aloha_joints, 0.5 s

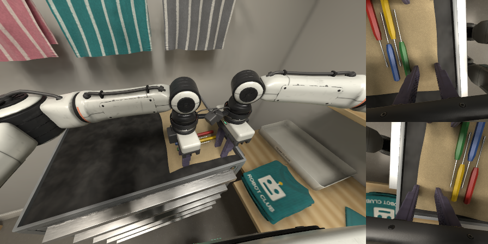R joints 96 50 -96 121 93 -87 -28, 382 -189 973, 0 0 -100, 99 15 0, 36. L joints 87 6 -86 99 87 -94 11, 366 -44 974, 0 0 -100, -99 -15 0, 35. Torso joints 402. Base. Head -8 45. Camera 149 -11 1374, 70 -10 -71, -14 -99 0
[1.513, 0.110, -1.497, 1.726, 1.526, -1.645, 0.190, 0.27, 1.678, 0.872, -1.677, 2.107, 1.620, -1.513, -0.489, 0.28, 0.402, 0.000, 0.000, 0.000, -0.139, 0.787]

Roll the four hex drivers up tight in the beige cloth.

[1.509, 0.112, -1.501, 1.727, 1.521, -1.641, 0.188, 0.23, 1.674, 0.870, -1.680, 2.104, 1.615, -1.509, -0.490, 0.22, 0.402, 0.000, 0.000, 0.001, -0.139, 0.784]
